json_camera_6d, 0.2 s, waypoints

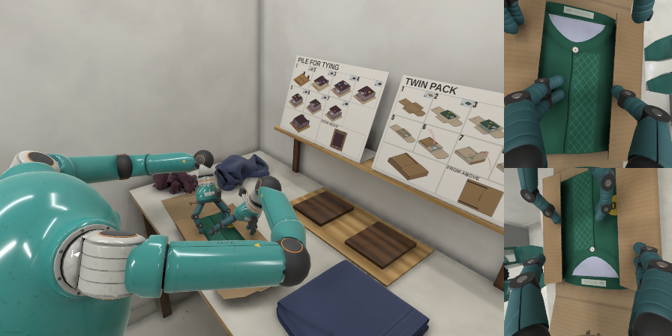R -65 205 1071, -48 63 62, 82 5 58, 126, tips 0 -74 146, 12 73 146, -12 78 146. L -135 204 1136, 14 99 -2, -84 11 -53, 70, tips 0 44 144, 12 -43 146, -12 -43 145. Base. Camera 757, -1 -89 -47
{"right": {"position": [-0.065, 0.205, 1.071], "rotation": [-0.328, -0.778, 0.536, 0.815, 0.054, 0.577], "gripper": 0.126, "thumb": [0.000, -0.074, 0.146], "index": [0.012, 0.073, 0.146], "middle": [-0.012, 0.078, 0.146]}, "left": {"position": [-0.135, 0.204, 1.136], "rotation": [0.519, -0.093, -0.850, -0.843, 0.111, -0.527], "gripper": 0.070, "thumb": [0.000, 0.044, 0.144], "index": [0.012, -0.043, 0.146], "middle": [-0.012, -0.043, 0.145]}, "base": [0.000, 0.000, 0.000]}

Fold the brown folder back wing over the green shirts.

{"right": {"position": [-0.063, 0.206, 1.072], "rotation": [-0.322, -0.777, 0.541, 0.815, 0.063, 0.576], "gripper": 0.126, "thumb": [0.000, -0.074, 0.146], "index": [0.012, 0.073, 0.146], "middle": [-0.012, 0.075, 0.147]}, "left": {"position": [-0.137, 0.214, 1.140], "rotation": [0.531, -0.091, -0.843, -0.838, 0.088, -0.538], "gripper": 0.073, "thumb": [0.000, 0.044, 0.145], "index": [0.012, -0.043, 0.146], "middle": [-0.012, -0.051, 0.146]}, "base": [0.000, 0.000, 0.000]}
